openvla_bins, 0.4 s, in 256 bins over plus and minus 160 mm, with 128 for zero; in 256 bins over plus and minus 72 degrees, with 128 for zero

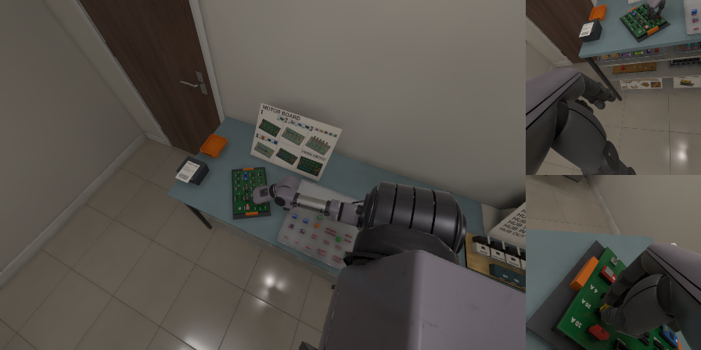R -15 135 947, -10 33 94, -99 8 -13, 0, tips 15 40 124, 21 54 126, 5 53 125, -12 43 56, -28 40 51. L -290 487 373, 18 63 75, 14 74 -66, 96, tips 15 12 123, 26 -105 124, 5 -106 125, -16 -106 122, -40 -102 103. Base. Head -64 60. Camera 936, 0 -50 -87

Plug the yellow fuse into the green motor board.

128 131 129 123 128 128 0 128 128 128 128 128 128 128 128 128 128 128 128 128 128 128 128 128 128 128 128 128 255 128 128 128 128 128 128 128 128 128 128 128 128 128 128 128 128 128 128 128 128
